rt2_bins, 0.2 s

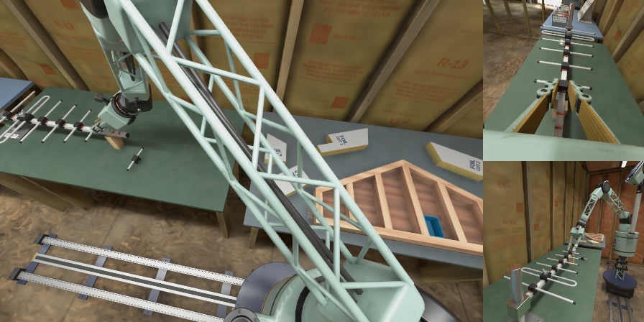R 539 942 143, 0 81 -58, 100 0 0, 27. Base. Camera 49 223 799, 54 10 -84, 18 -98 0

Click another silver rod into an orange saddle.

0 128 128 122 128 128 128 255 128 128 128
